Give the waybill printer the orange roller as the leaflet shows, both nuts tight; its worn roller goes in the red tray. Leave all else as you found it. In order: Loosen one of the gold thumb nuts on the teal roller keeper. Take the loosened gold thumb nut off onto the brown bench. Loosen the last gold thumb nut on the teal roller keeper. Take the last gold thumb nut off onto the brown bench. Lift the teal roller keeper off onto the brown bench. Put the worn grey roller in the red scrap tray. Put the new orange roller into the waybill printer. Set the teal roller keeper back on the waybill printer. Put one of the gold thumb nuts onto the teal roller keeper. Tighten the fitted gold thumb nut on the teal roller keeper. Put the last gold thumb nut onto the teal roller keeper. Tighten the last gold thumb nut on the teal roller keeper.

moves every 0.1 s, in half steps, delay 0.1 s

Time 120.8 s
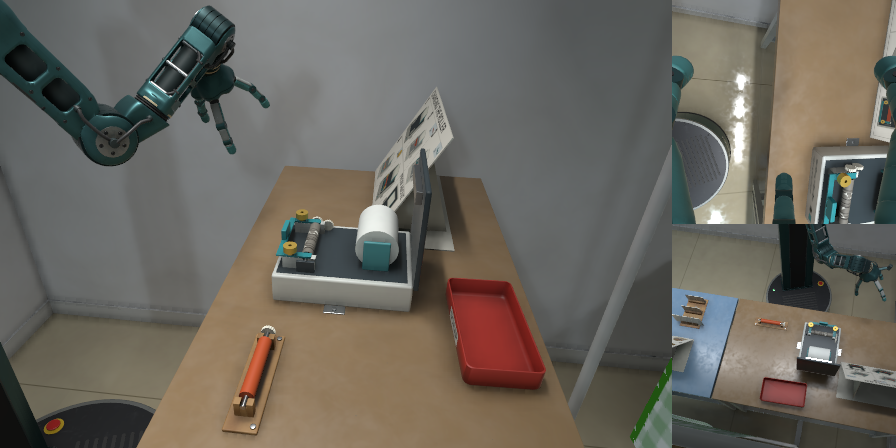C530 R444582508525589538587496452148t500416653i573542653m427542653e403568444

hold
R509492489504506501500
R526480473508518499500
R546466453514530498500
R560456437518540498500
R570448424523548497500
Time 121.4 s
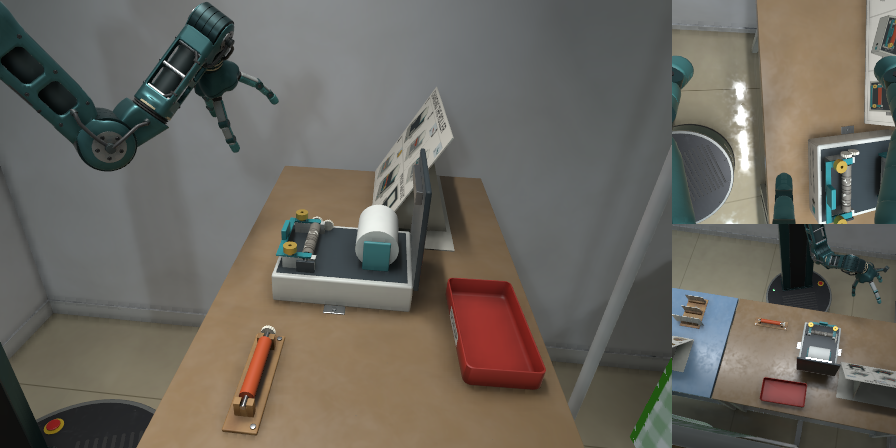C530 R451577502532586541579499439148t500416653i573542653m427542653e404569440

R575442417525552495500
R575442415525552493500
R571442414525552493500
R568442410525552493500
R566440408525552491500
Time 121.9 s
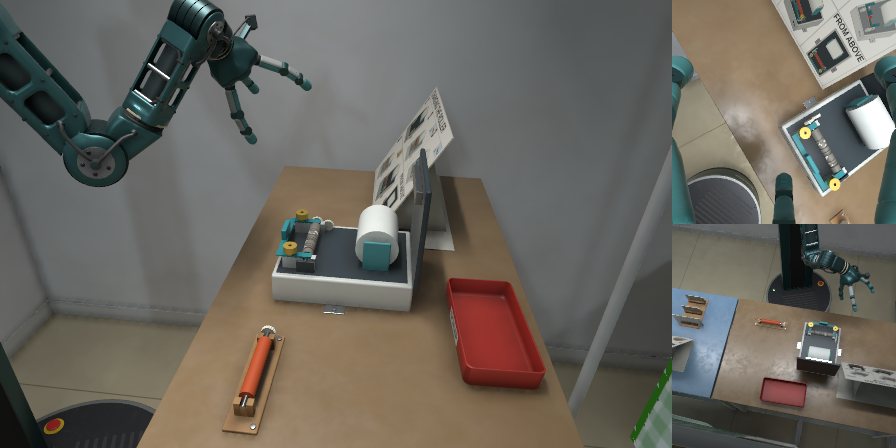C530 R470562481553575539545514412148t500416653i573542653m427542653e406570429

R560442405526550489500
R557442402526548487500
R551444402524546487500
R548446405522544487500
R541454418520538488500
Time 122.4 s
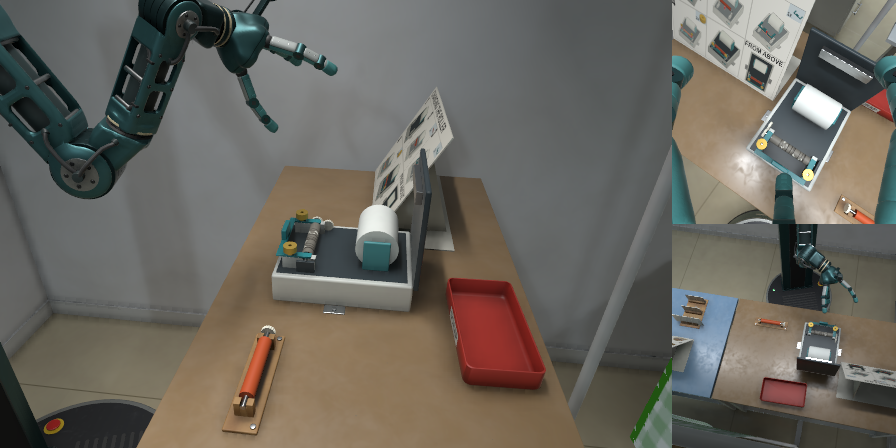C530 R487545453576560526505535406148t500416653i573542653m427542653e407571419

R532464436515532490500
R521476460509520493500
R510490483
R502498496500502498500
hold
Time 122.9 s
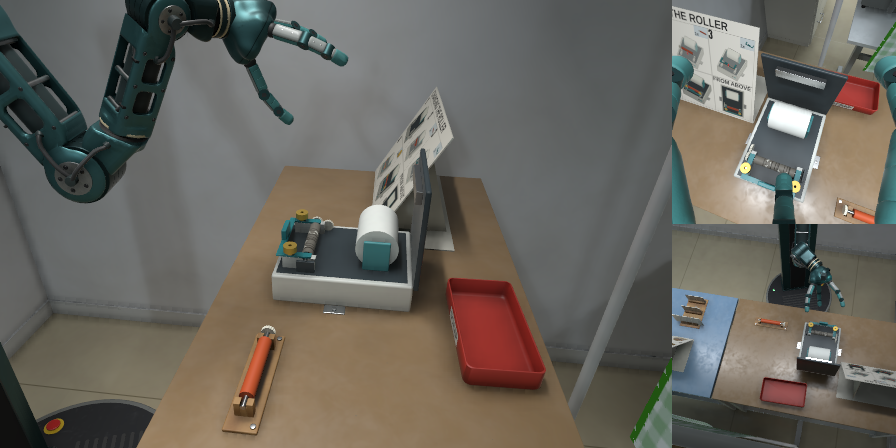C530 R492540443582555518492542409148t500416653i573542653m427542653e407571416

hold
hold
R500500498 B500500501
B500500502
R500500498 B500500503
R500500498500502500500 B500500505
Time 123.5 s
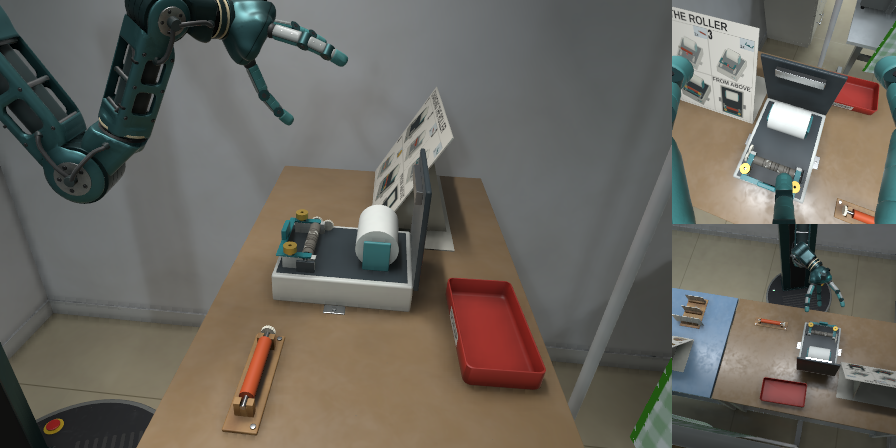C530 R492540443582554518493542409148t500416653i573542653m427542653e407571416

R501500494 B500500506
R501500494 B500500507
R503500490500502500500 B500500507
R503500488 B500500508
R504500484500504500500 B500500509
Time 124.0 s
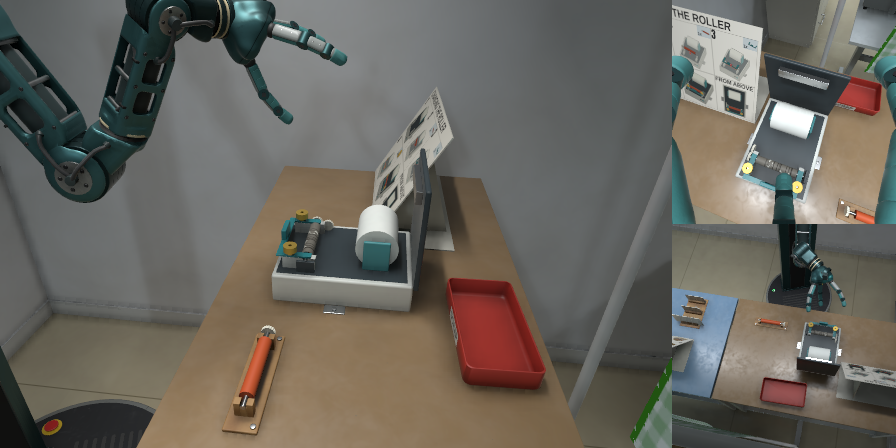C530 R491540445582554519493542409148t500416653i573542653m427542653e407571417

R504500484 B500500510
R504500482500504500500 B500500511
R504500480500504500500 B500500512
R505500478500504500500 B500500513
R505500476500504500500 B500500514
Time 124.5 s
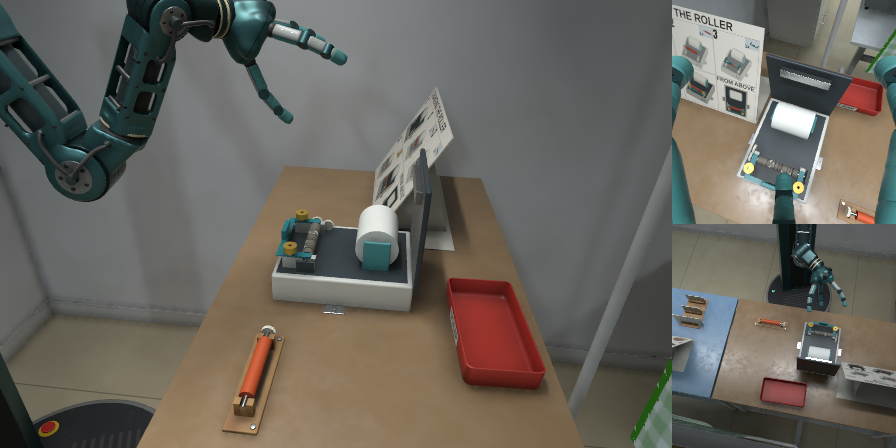C530 R491540446582554520494542409148t500416653i573542653m427542653e407571418

R505498474500506500500 B500500515
R505498472500506500500 B500500516
R505500472500506500500 B500500516
R508500469500506500500 B500500517
R508500467500508500500 B500500518
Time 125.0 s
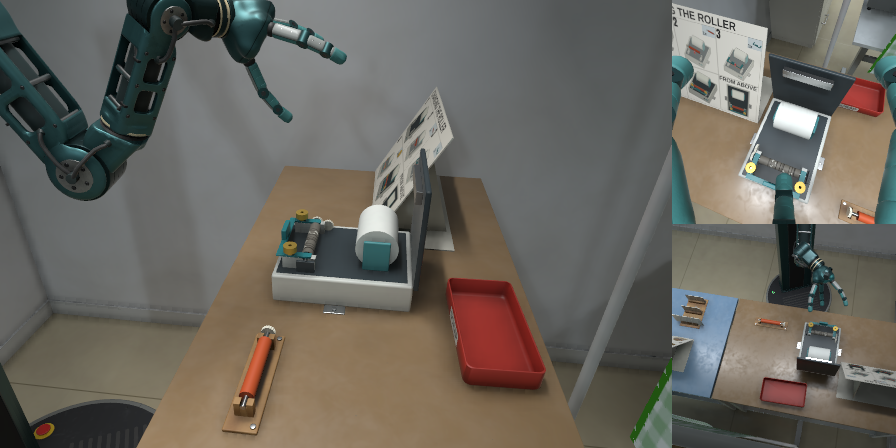C530 R491540446581554520494542409148t500416653i573542653m427542653e406571419

R508500467500508500500 B500500519
R506500467500508500500 B500500520
R509500463500508500500 B500500520
R509500461500508500500 B500500521
R509500459500508500500 B500500521
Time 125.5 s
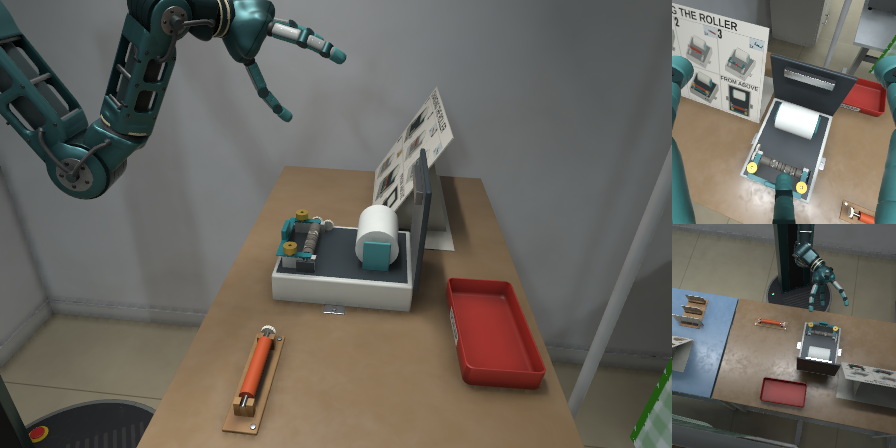C530 R491540447581554520495542409148t500416653i573542653m427542653e406571419

R509500459500508500500 B500500522
R509500457500510500500 B500500523
R509500457500510500500 B500500524
R509500457500510500500 B500500524
R512500455500510500500 B500500524
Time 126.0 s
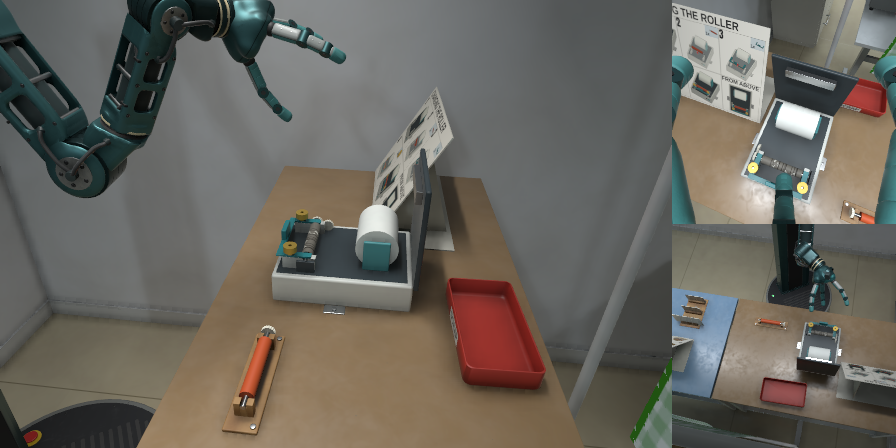C530 R491540448581554521495542410148t500416653i573542653m427542653e406571420

R512500453500510500500 B500500524
R510500451498510500500 B500500525
R510500451498510500500 B500500525
R510500451500510500500 B500500526
R512500451500510500500 B500500526
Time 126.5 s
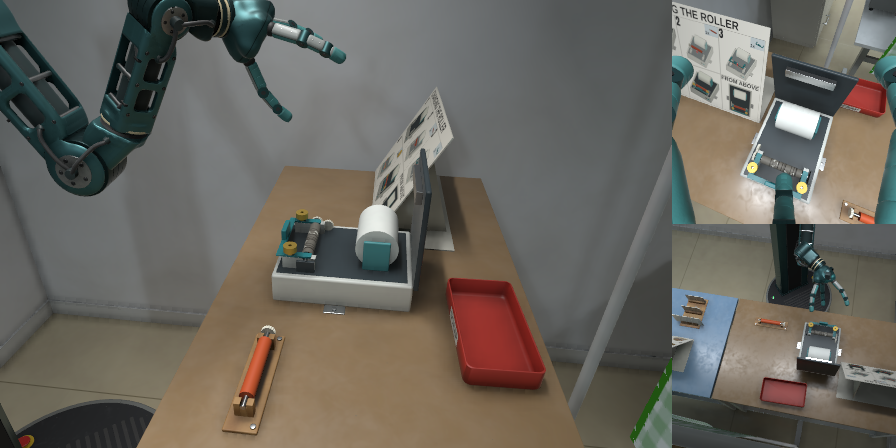C530 R491540448581554521495542409148t500416653i573542653m427542653e405570421

R512500449500510500500 B500500527
R512500449500512500500 B500500526
R511500447500512500500 B500500527
R511500447500512500500 B500500527
R513500447500512500500 B500500527
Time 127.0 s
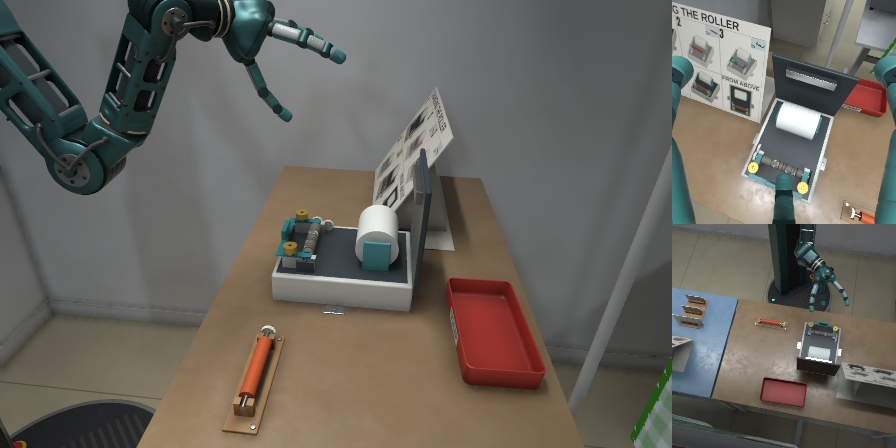C530 R491540448581554521495542409148t500416653i573542653m427542653e405570422

R513500447500512500500 B500500526
R513498447500510500500 B500500527
R511498447500510500500 B500500527
R511500447498512500500 B500500527
R513502447498512500500 B500500526
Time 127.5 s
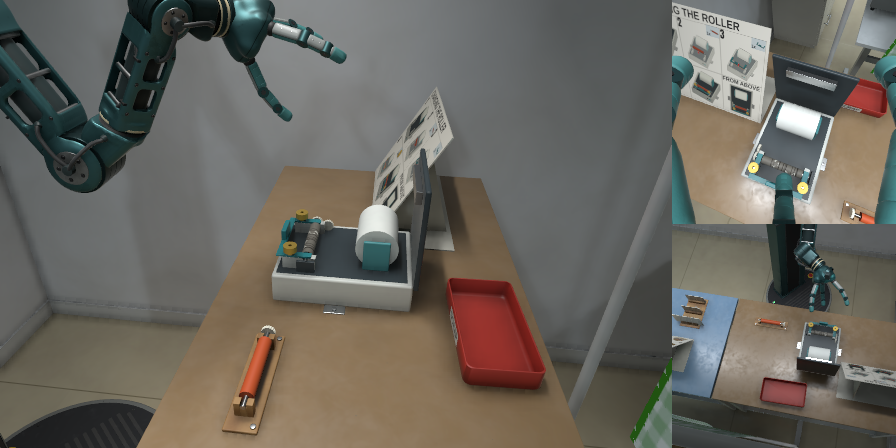C530 R491540448581554521495542410148t500416653i573542653m427542653e405570422

R513500447500512500500 B500500527
R513500447500512500500 B500500527
R511500447500512500500 B500500526
R511500447500510500500 B500500525
R511500447500510500500 B500500525
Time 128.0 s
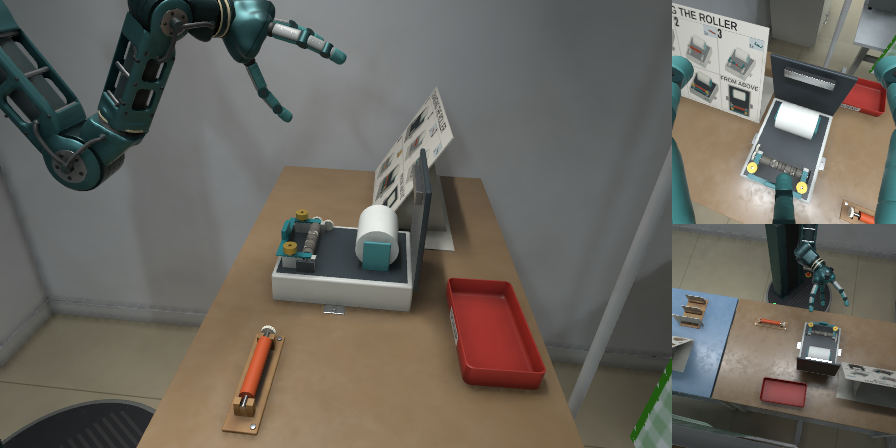C530 R491540447581554520494542410148t500416653i573542653m427542653e404569423

R513500447500510500500 B500500526
R512500449500512500500 B500500525
R510500451500512500500 B500500524
R510500451500510500500 B500500524
R510498451500510500500 B500500524
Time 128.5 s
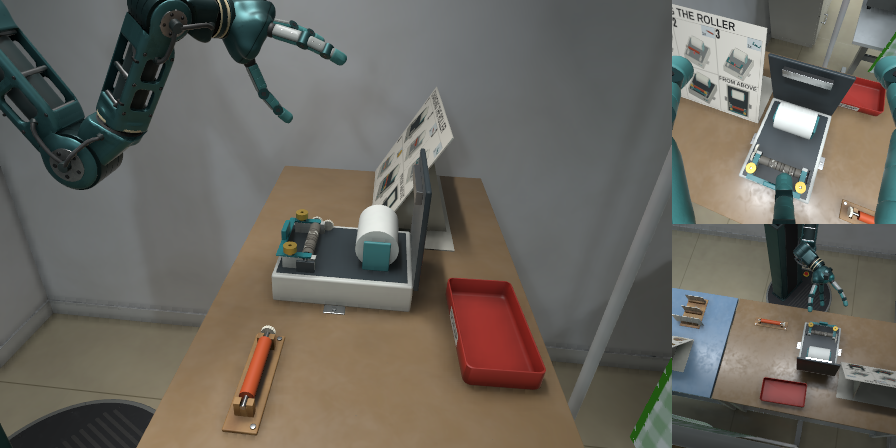C530 R491540446581554520494542410148t500416653i573542653m427542653e403569423

R510498451498510500500 B500500523
R510500453498510500500 B500500522
R510502455500510500500 B500500522
R510500455500510500500 B500500521
R509500457500510500500 B500500520
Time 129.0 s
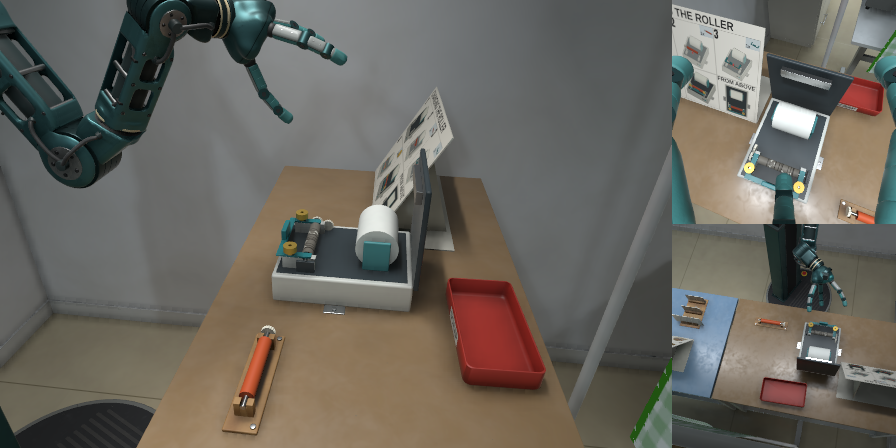C530 R491540446582554520494542410148t500416653i573542653m427542653e403568423

R509500457500510500500 B500500520
R509500459500508500500 B500500520
R507500461500508500500 B500500518
R507500463500508500500 B500500517
R507500463500508500500 B500500517
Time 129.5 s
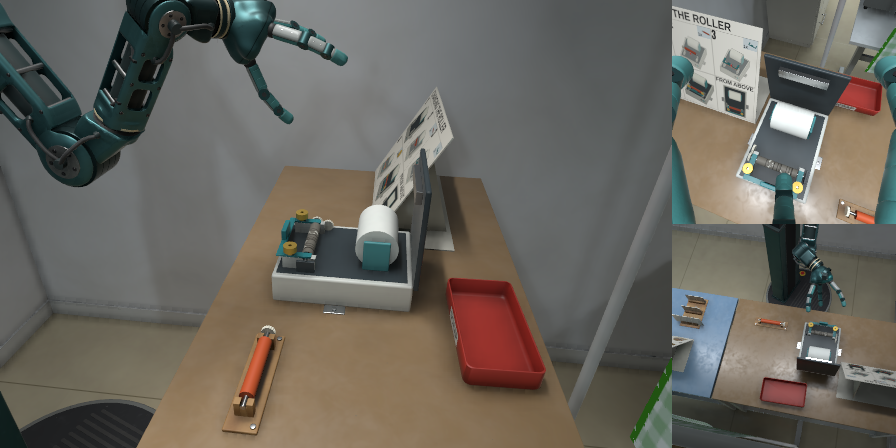C530 R491540444582554519493542410148t500416653i573542653m427542653e402568423

R508500465500508500500 B500500516
R506500467500508500500 B500500515
R506500469498506500500 B500500514
R506498469498506500500 B500500513
R505498472500506500500 B500500512
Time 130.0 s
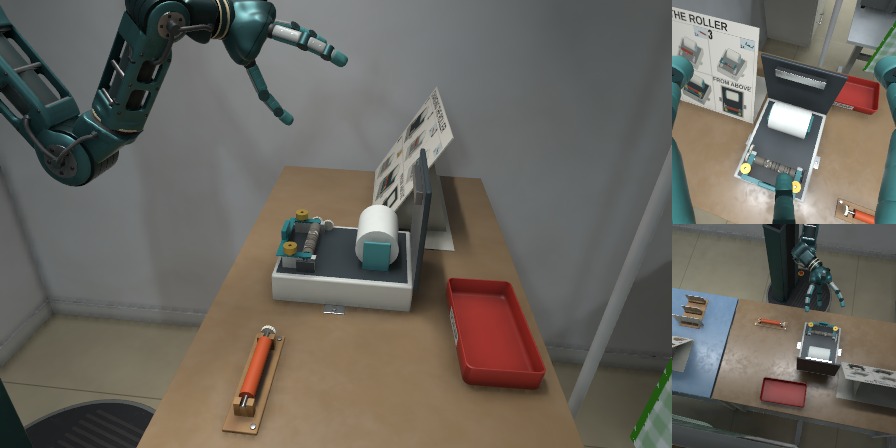C530 R492540443582555518492542409148t500416653i573542653m427542653e402567423

R505500472500506500500 B500500511
R505500476500506500500 B500500511
R505500478 B500500510
R505500478500504500500 B500500509
R505500478500504500500 B500500507
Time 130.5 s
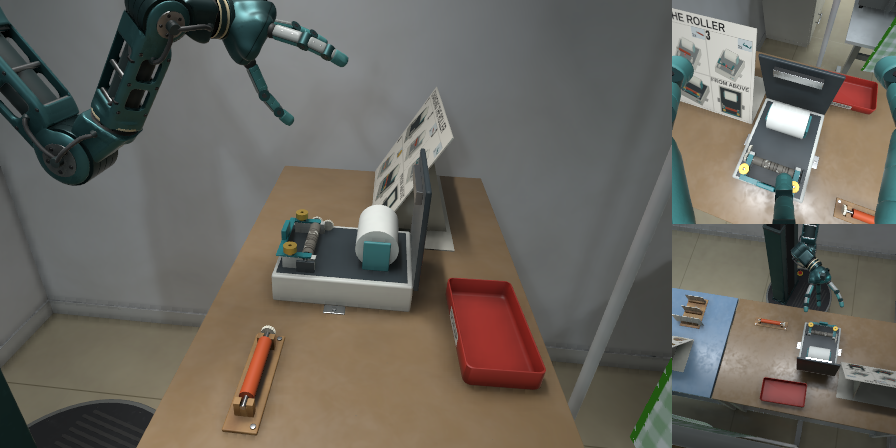C530 R492540442582555518492542410148t500416653i573542653m427542653e402567423

R504500482500504500500 B500500506
R502500484500504500500 B500500505
R502500486 B500500505
R501500490500502500500
R501500492500502500500 B500500502
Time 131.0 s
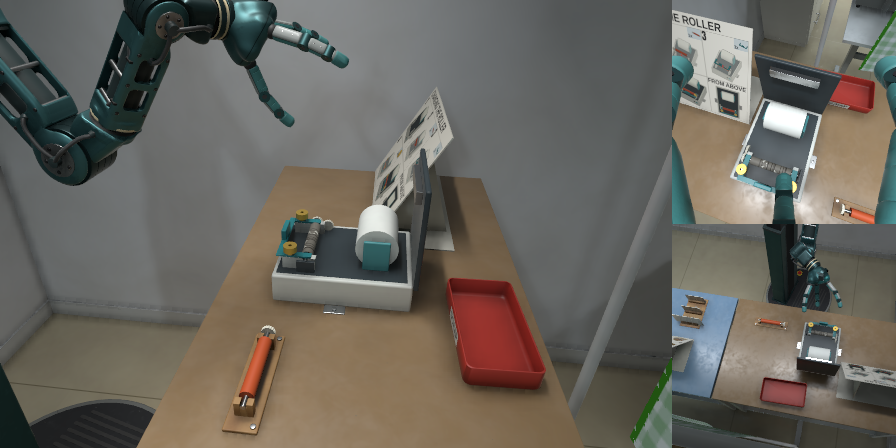C530 R492540441582555517491542410148t500416653i573542653m427542653e402567422

R501500492
R501500494500502500500
R501500496
R500500498
R500500498
hold
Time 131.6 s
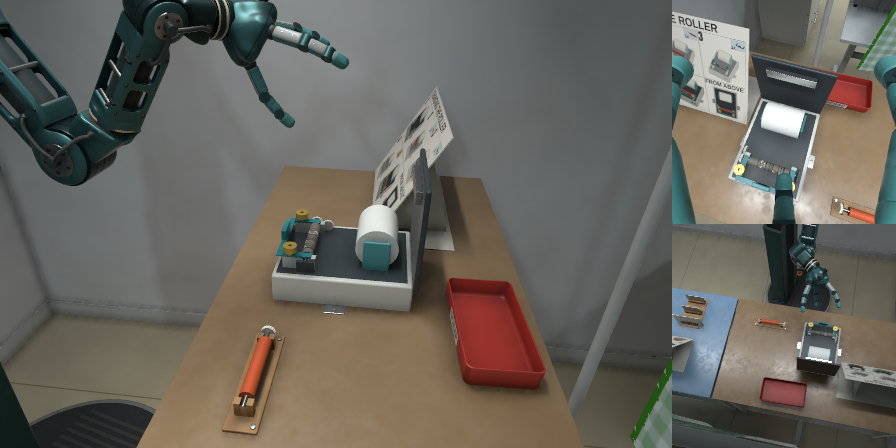C530 R493540439582555516490542410148t500416653i573542653m427542653e401567422

hold
hold
B503500500
B513500502
B528500504
B543500507
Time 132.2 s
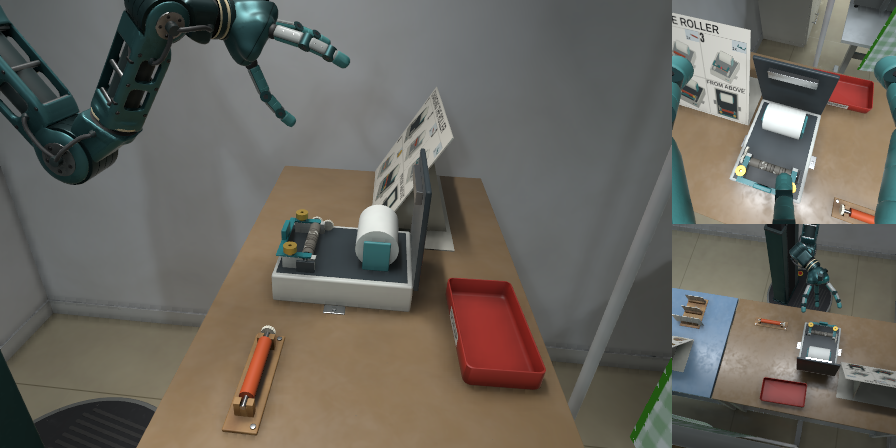C530 R493540441582554517490543410148t500416653i573542653m427542653e402566424

B554500509
B560501510
B562501510
B559501508
B551500506
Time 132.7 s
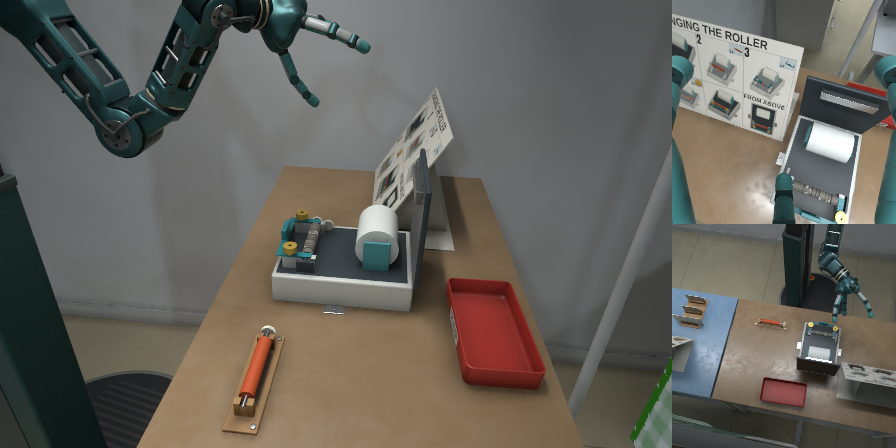C530 R502540475582555519493542409148t500416653i573542653m427542653e411566450

B538500505
B523500504
hold
hold
hold
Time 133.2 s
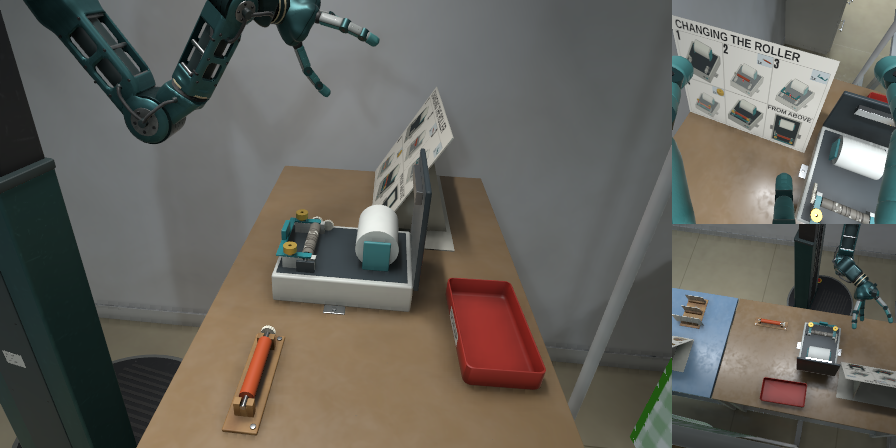C530 R506540490581555520494542409148t500416653i573542653m427542653e416566467

hold
hold
hold
hold
hold
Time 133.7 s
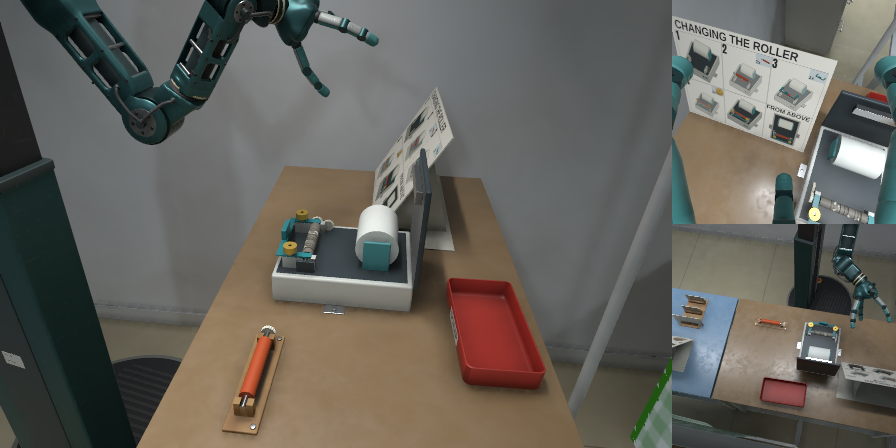C530 R506540489581555520494542409148t500416653i573542653m427542653e416566467

hold
hold
hold
R500494502e500492500
R500478500e500478500
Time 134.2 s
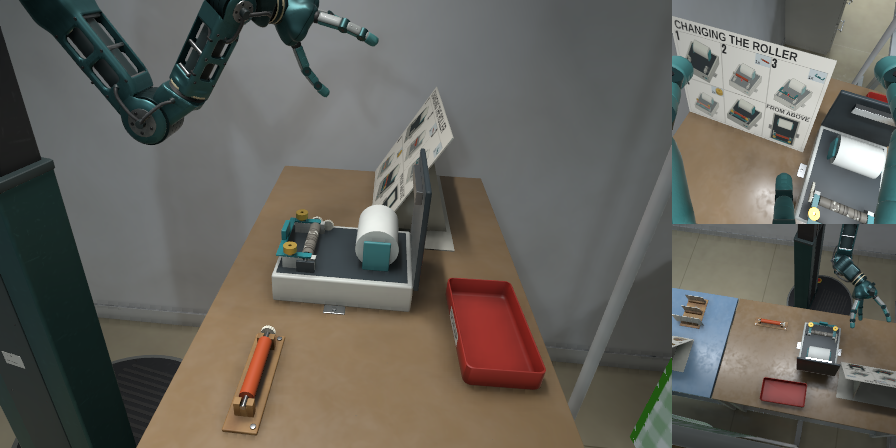C530 R506540489581555520494542409148t500416653i573542653m427542653e416566467

R500460498e502462500
R500448498e504454499
R498446500e506450499
R500450502e504452501
R500454502e502454500
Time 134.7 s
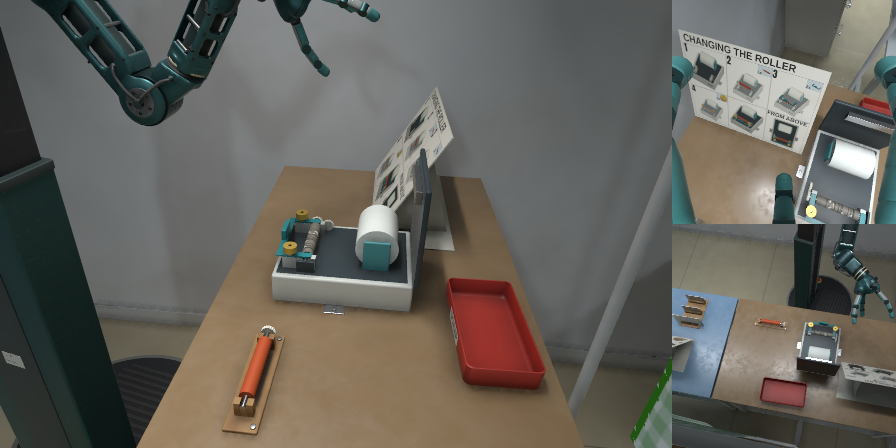C530 R506527489581555520494542409148t500416653i573542653m427542653e417555467

R500456500e500456500
R500464500e494460501
R500480500e490474501
hold
hold
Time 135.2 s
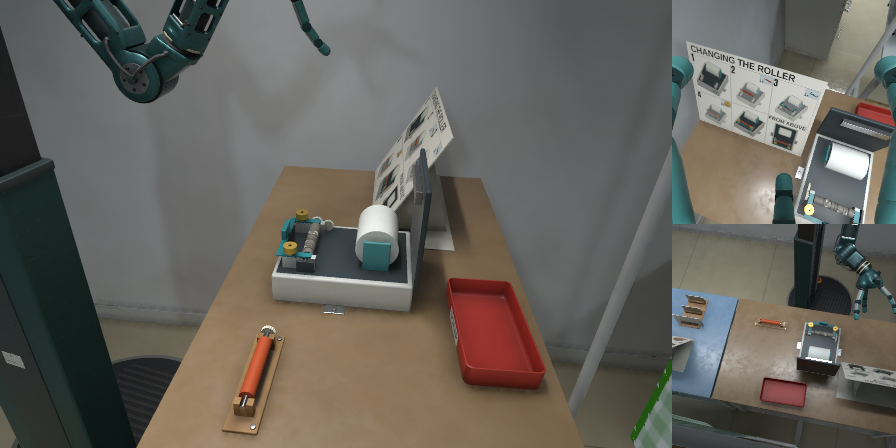C530 R506520489581555520494542409148t500416653i573542653m427542653e416547467

hold
hold
R496508498502502502500t500502500i499499500m501499500
R493520493501506506500t500507500i494496500m506497500
R491530491503508508500t500512500i490494500m510494500
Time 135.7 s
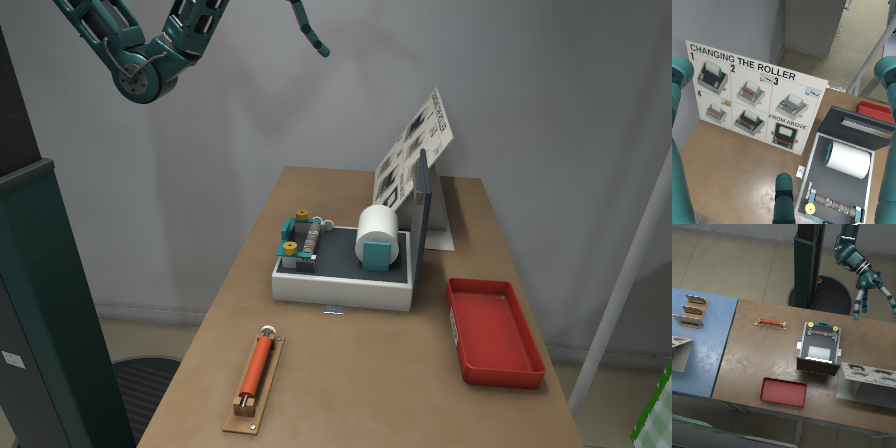C530 R506522489581555519493543410148t500417653i572542653m428542653e416547467

R489534491503508508500t500511500i490494500m510494500
R487542488505510511500t500509500i491495500m509495500
R488546486504512513500t500506500i491495500m509495500
R488550486506514515500t500504500i491495500m509495500
R486550486506514515500t500505500i491495500m509495500
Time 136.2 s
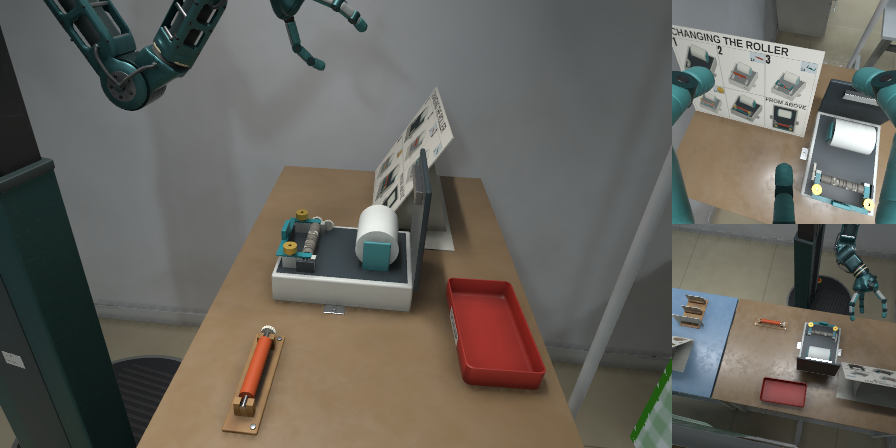C530 R502533485576563514479545413114t500433653i556532653m444532653e408551468

R486552486504514515500t500507500i491495500m509495500
R486550486504514515500t500508500i490494500m510495500
R486550486504516515500t500508500i490494500m510494500
R486550484504516513500t500508500i490494500m510494500
R486552484504514513500t500508500i490494500m510494500
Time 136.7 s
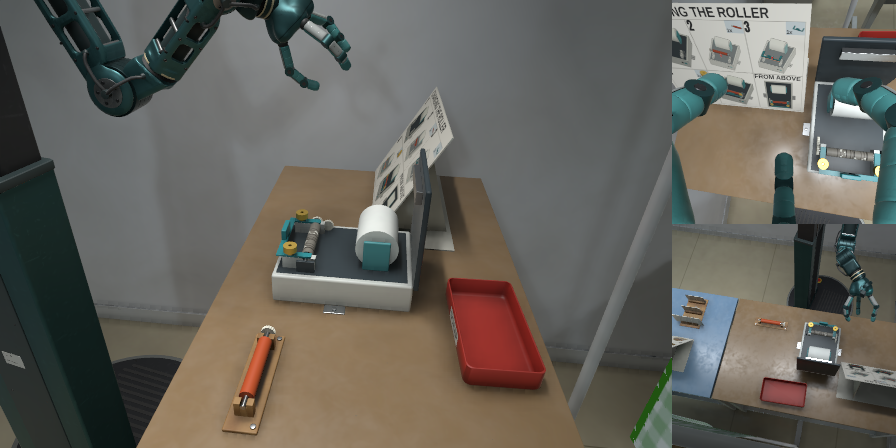C530 R499545482570571508464545418088t500442653i543525653m457525653e403554469

R486552486506514513500t500508500i489494500m510494500
R486550486506514513500t500509500i489494500m511494500
R486550486506516515500t500512500i489494500m511494500
R486550484504516515500t500512500i489494500m511493500
R486552486504516513500t500513500i495497500m505497500
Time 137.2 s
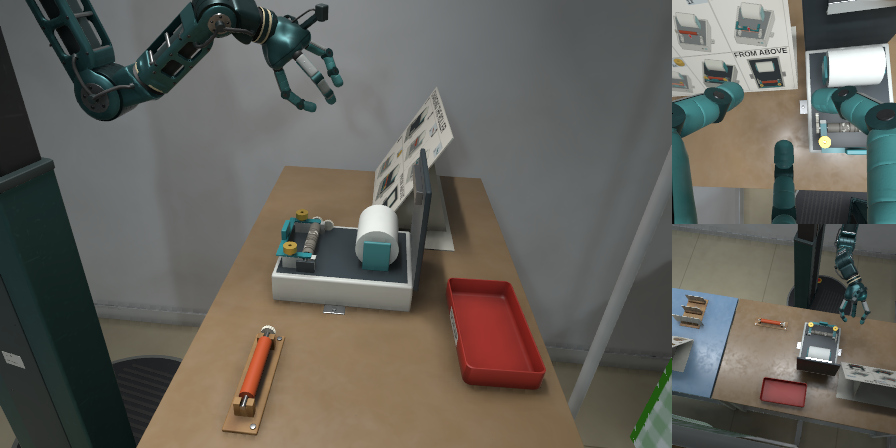C530 R495559478561579503448543426055t500457653i528516653m472516653e396557470

R486552486504514513500t500513499i495497499m505497499
R486552486504514513500i498499499m502499499
R488550484504516513500t500511496i483490493m518490493
R486552484504516515500t500501500i499499500m501499500
R486550484504516515500t500504499i495497498m505497498
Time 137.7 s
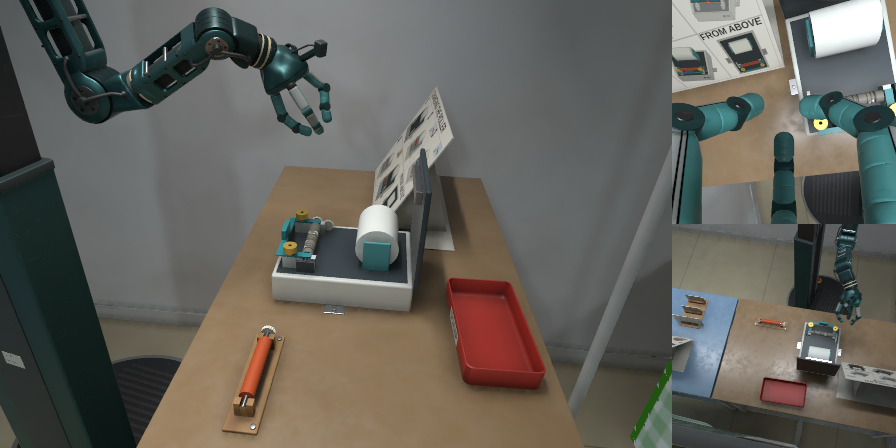C530 R491574473551586499433539437022t500475650i515508649m486508650e390558471

R488550486504516513500t500519492i481489488m519489488
R488552486504516513500t500499501i505503502m495503502
R486552486504516513500t500496503
R486550484504516513500
R486550484504516513500
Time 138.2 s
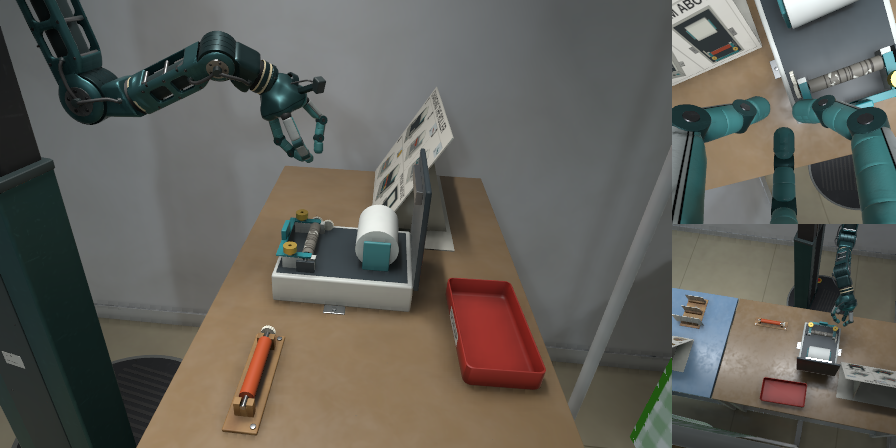C530 R488586470541591496421533448026t500476652i518510651m482510651e388559471

R490552485504516517500
R491552489503514523500
R497546492503508527500
R501540496502504529500
R502534496502502529500
